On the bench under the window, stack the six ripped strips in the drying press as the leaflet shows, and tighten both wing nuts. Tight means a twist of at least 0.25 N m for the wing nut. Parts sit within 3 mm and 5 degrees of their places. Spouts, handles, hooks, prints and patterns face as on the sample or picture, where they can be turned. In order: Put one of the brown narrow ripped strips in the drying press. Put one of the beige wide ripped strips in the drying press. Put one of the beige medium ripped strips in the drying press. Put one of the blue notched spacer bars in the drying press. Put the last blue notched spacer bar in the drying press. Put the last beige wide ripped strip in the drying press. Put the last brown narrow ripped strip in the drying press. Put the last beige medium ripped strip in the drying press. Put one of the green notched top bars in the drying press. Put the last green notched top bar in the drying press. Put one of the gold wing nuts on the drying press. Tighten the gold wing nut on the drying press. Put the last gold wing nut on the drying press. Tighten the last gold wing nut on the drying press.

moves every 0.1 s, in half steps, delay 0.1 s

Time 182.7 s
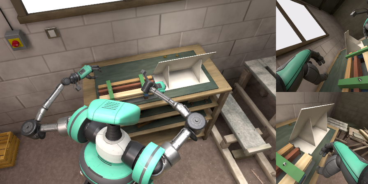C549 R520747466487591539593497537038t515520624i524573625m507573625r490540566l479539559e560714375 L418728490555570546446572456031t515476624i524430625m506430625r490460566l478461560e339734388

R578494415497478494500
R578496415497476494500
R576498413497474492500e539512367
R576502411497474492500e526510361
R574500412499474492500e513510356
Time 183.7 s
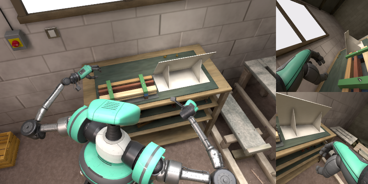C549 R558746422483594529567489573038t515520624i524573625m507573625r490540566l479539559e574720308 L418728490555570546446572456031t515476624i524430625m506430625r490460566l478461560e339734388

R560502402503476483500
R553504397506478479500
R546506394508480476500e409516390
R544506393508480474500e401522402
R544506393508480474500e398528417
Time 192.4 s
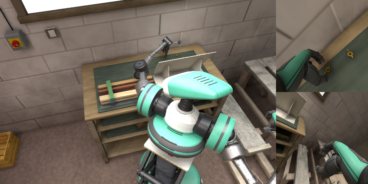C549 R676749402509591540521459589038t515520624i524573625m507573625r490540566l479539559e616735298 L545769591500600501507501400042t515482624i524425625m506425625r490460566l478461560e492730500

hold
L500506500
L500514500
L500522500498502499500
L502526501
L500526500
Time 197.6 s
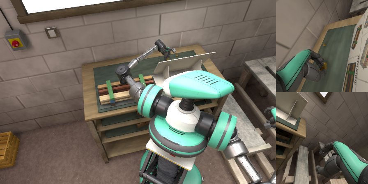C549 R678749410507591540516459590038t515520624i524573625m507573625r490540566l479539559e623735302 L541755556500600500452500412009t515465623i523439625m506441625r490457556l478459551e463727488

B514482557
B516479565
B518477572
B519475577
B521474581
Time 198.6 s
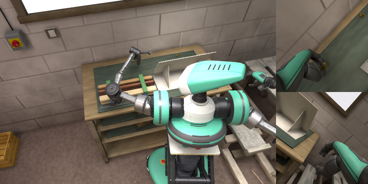C549 R675749485486591538469459586038t515520624i524573625m507573625r490540566l479539559e679735361 L484755544500600500502500400009t515465623i523439625m506441625r490457556l478459551e449727447

B521474581
Lt501488496i499509497m500506497 B519476576
B518478571
B516480564
B514482556
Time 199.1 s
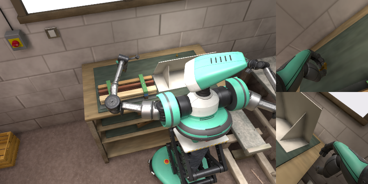C549 R658749520476591533447459574038t515520624i524573625m507573625r490540566l479539559e695735404 L458755526500600500528500404009t515465623i524440625m506442624r490457556l478459551e451727423

B512484547
Lt501490497i498508498m500504498 B509487538
Lt500492498i498507498m500503499 B507491529
B504494518
Li499506498 B502497508
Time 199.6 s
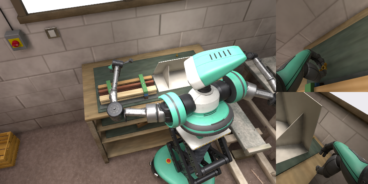C549 R645750537472591529437459566038t515520624i524573625m507573625r490540566l479539559e699735430 L446755514500600500542500409010t515466624i523440625m506441624r490457556l478459551e455727409

Lt501491497
hold
hold
Lt502490497i499507498m500504498
hold
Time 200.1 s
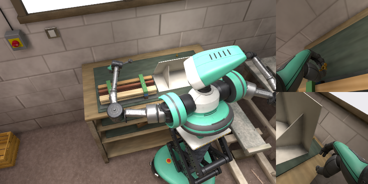C549 R645749538472591529437459566038t515520624i524573625m507573625r490540566l479539559e699735432 L446755513500600500543500409010t515466624i524440625m506441625r490457556l478459551e455727408

Lt502489497
hold
Li498507497
Lt502488496
hold
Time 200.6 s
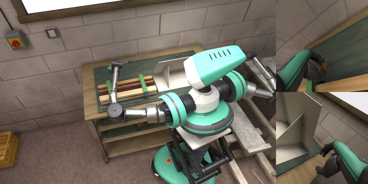C549 R645749538471591529437459566038t515520624i524573625m507573625r490540566l479539559e699735432 L446755513500600500543500409010t515466624i523440625m506441624r490457556l478459551e455727408

E492500
E469499
E435499
E401498
E379497
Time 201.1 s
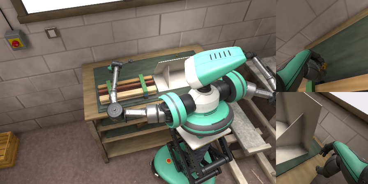C549 R645749538471591529437459566038t515520624i524573625m507573625r490540566l479539559e699735432 L446755513500600500543500409010t515465624i523440625m506441624r490457556l478459551e455727408

E373497
E387497
E418498
hold
hold
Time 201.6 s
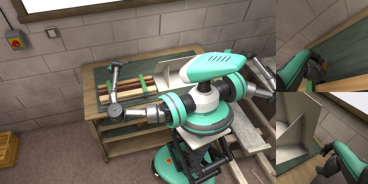C549 R645749538471591529437459566038t515520624i524573625m507573625r490540566l479539559e699735432 L446755513500600500543500409010t515465624i523440625m506441624r490457556l478459551e455727408

hold
hold
hold
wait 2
L510498496500504500500
L521496490500508500500
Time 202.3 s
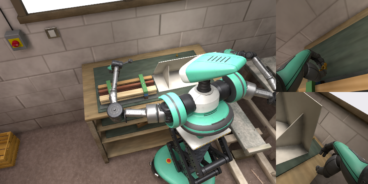C549 R645749538471591529437459566038t515520624i524573625m507573625r490540566l479539559e699735432 L446755513500600500542500409010t515465624i523440625m506441624r490457556l478459551e455727408

L539494479500518500500
L555492472500526500500t501487496i499509497m500505498
L574490463500532500500
L588488460500536500500
L597486457500538500500
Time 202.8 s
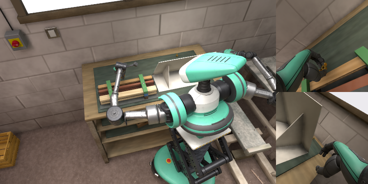C549 R645749538471591529437459566038t515520624i524573625m507573625r490540566l479539559e699735432 L459754507499600500524501403009t515465624i524440625m507441624r490457556l478459551e455726402

L599486457499538499500
L602486457499538499500
L601488458499538499500
L592488461500536500500
L578490467500530500500
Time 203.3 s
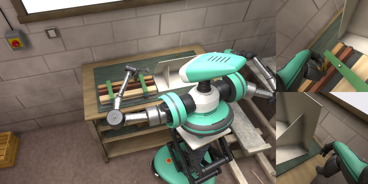C549 R645749538471591529437459566038t515520624i524573625m507573625r490540566l479539559e699735432 L484751496499600500491500400009t515465624i524440625m507441624r490457556l478459551e455725395

L557494475499522499500
L535496484499514499500
L515496493
L506498497
hold
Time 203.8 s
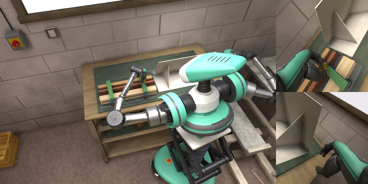C549 R645749538471591529437459566038t515520624i524573625m507573625r490540566l479539559e699735432 L495750491499600500477500403009t515465624i524440625m507441624r490457556l478459551e456724394

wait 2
L499506501501500499500
L500512503
L499514501
L499510501
L501506501
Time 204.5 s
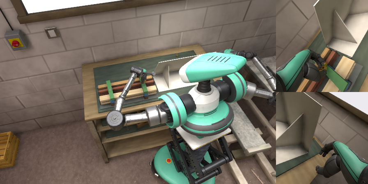C549 R645749538471591529437459566038t515520624i524573625m507573625r490540566l479539559e699735432 L495751492499600501477501403009t515465624i524440625m507441624r490457556l478459551e456724393

L504504501
L503502497
L500502494t503486495i498509497
L498500496t503489496i498507497m499504498
L494500497t503487496i498508497m499506498
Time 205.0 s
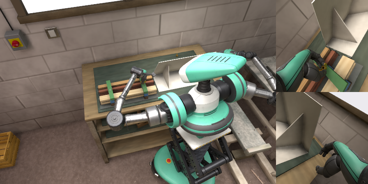C549 R645749538472591529437459566038t515520624i524573625m507573625r490540566l479539559e699735432 L495753492499600501477501403009t514465624i524440625m507441625r490457556l478459551e456725393

L494498500
L494498503
L499498504
L500498506
L503498503
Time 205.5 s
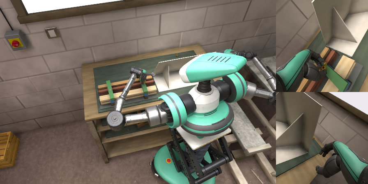C549 R645749538471591529437459566038t515520624i524573625m507573625r490540566l479539559e700735432 L495753492500600501477501403009t516465624i523440625m506442625r490457556l478459551e456725393

L503498500500502500500
L501500499500506500500t502485495
L499500499500516500500
L499500499500538500500
L497500500500560500500
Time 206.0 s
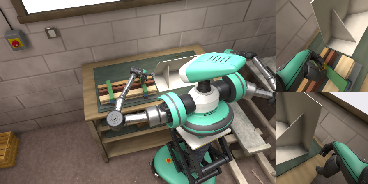C549 R645749538472591529437459566038t515520624i524573625m507573625r490540566l479539559e699735432 L495753492499600501472500404009t515465624i523440625m506442625r490457556l478459551e456725393

L499500501500576500500e496504530
L499496501500580500500
L499492501500568500500
L499490501501548499500
L500488500501526499500
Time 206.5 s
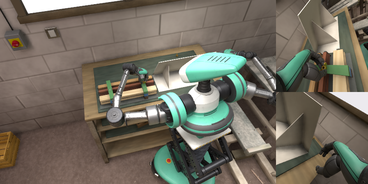C549 R645749538472591529437459566038t515520624i524573625m507573625r490540566l479539559e699735432 L494753492500600500423500436009t516465624i523440625m506442625r490457556l478459551e455727401

hold
Lt500487495i498511497
Lt500491496i499507498m500506497
hold
L499502499t501493498i500503499m500503498r500500501
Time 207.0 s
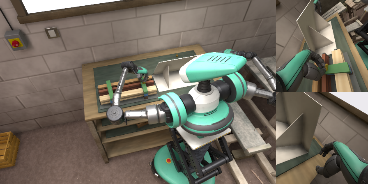C549 R645749538471591529437459566038t515520624i524573625m507573625r490540566l479539559e699735432 L495751492500600501417501445001t515459622i522443624m506443624r490457556l478459551e455727404

Lt500505501i501494501m500495500r500501504l500501501
Lt500518502i501485501m500485501r500502508l501502506
Lt500523502i501483501m500482501r500502505l501502505
Lt500522502i500486501
Lt500510500i500493500r500500502l500500502
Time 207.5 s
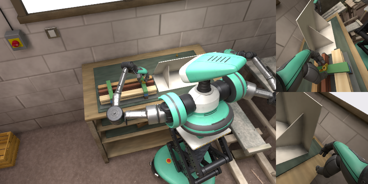C549 R645749538471591529437459566038t515520624i524573625m507573625r490540566l479539559e699735432 L494752492500600501417501445032t515476624i524429625m506428625r490459562l479461556e455727403

Lt500503500r500500502
Ll500500502
Lr500500502l500500502
Lr500500502
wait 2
L507498507499500501500
L513498518
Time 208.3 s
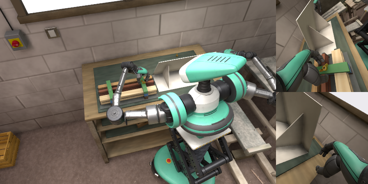C549 R645749538471591529437459566038t515520624i524573625m507573625r490540566l479539559e699735432 L494752492500600501417501445042t515482624i524424625m506425625r490459566l478461559e455727403

L511498529
L506498534
L512500534
L522500526501500501500
L532500516
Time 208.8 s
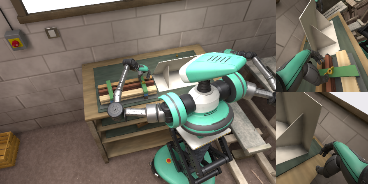C549 R645749538472591529437459566038t515520624i524573625m507573625r490540566l479539559e699735432 L497751499500600500417500445043t516483624i524424625m506425625r490459566l478461559e455729411

L537498505t499498500
L535500489t499497500
L529500478
L516500468t501497500
L505498463t502498500
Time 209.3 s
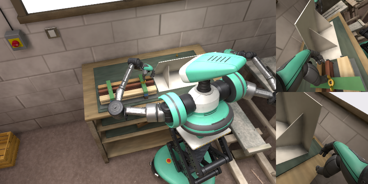C549 R645749538472591529437459566038t515520624i524573625m507573625r490540566l479539559e699735432 L505751499499600501417499445043t513482624i524424625m506425625r490459566l478461559e456729414

L489500462t503499500
L477500469
L467500482t503502500
L463500498t502503500
L465500511
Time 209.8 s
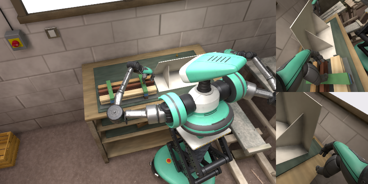C549 R645749538471591529437459566038t515520624i524573625m507573625r490540566l479539559e700735432 L502751492499600501417500445039t516478624i524424625m506425625r490459566l478461559e455728405

L472500523t499504500
L484500532e501498528
L495500537t497503500
L511500535t497502501
L523500528
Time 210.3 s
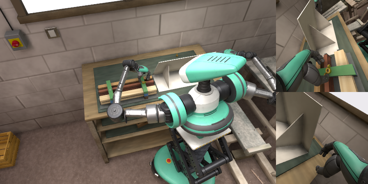C549 R645749538472591529437459566038t515520624i524573625m507573625r490540566l479539559e699735432 L496752497499600500417500445044t517483624i524424625m506425625r490459566l478461559e455728409

L533500515t498498500
L535500503
L535500489t499495499
L529500478t500495500
L518498467
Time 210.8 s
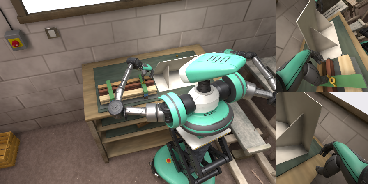C549 R645749538472591529437459566038t515520624i524573625m507573625r490540566l479539559e699735432 L503752500499600500417499445045t513484624i524424625m506425625r490459566l478461559e456729414

L503498462t502497500
L488500464t503499500
L477502472t503500500
L468500484t503502500
L463500498t502503500
